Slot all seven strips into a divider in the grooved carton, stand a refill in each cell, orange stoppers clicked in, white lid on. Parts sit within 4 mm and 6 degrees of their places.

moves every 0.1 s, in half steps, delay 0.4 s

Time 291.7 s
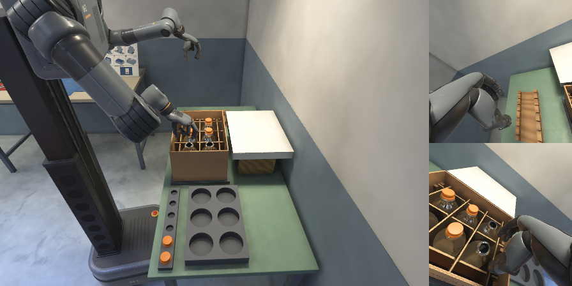C537 R468644453500600501600500493056t517511624i527583625m506583625r487540566e452572368 L470594565500600500421500439044t517484624i526423624m506423625r487460566e362568554

R488538375500516500500e462456433
R487546379500516500500e462460447
R490552381498514501500e466466459
R489560385498512501500e470476468
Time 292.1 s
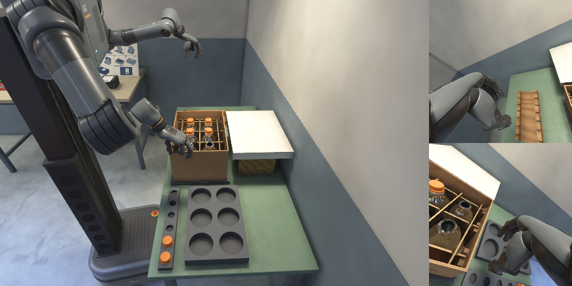C537 R466648425500600500598500482056t517511624i527583625m506583625r487540566e445563347 L470594565500600500421500439044t517484624i526423624m506423625r487460566e362568554

R488566388500512500500e473486478
R489568389500514500500e476494485
R490568393500514500500e478502491
R490564400500512500500e482508496
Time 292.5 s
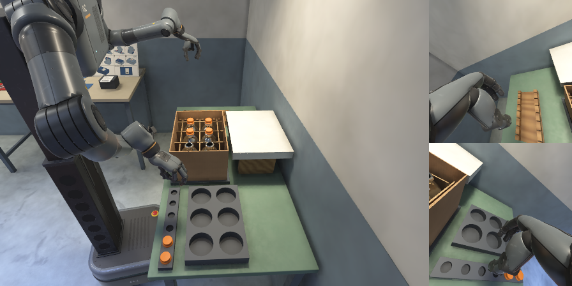C537 R463657398500600500596500470056t517511624i527583625m506583625r487540566e437554335 L470594565500600500421500439044t517484624i526423624m506423625r487460566e362568554

R490556412500510500500
R495540436500508500500
R496526459
R498512482498502501500
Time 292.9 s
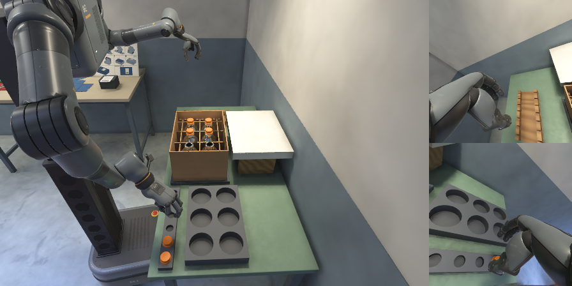C537 R461672374500600500592500461056t517511624i527583625m506583625r487540566e432553332 L470594565500600500421500439044t517484624i526423624m506423625r487460566e362568554

hold
hold
hold
hold
